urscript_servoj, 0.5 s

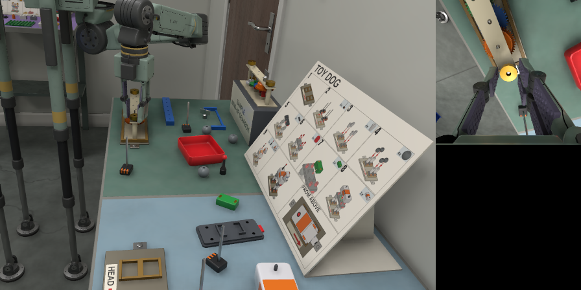R joints 24 101 74 99 76 103 166, 356 -476 87, 0 0 -100, 93 -37 0, 30. Torso joints 545. Base. Camera 366 -1424 497, 20 86 -46, 98 -17 10
servoj([0.4205, 1.7631, 1.2996, 1.7248, 1.3345, 1.8048, 2.8916])
rq_move(191)
set_torso([0.545])
set_base([0.000, 0.000, 0.0000])

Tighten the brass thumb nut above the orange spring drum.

servoj([0.4055, 1.8278, 1.3543, 1.7235, 1.2797, 1.7409, 2.1055])
set_base([0.000, 0.000, -0.0001])
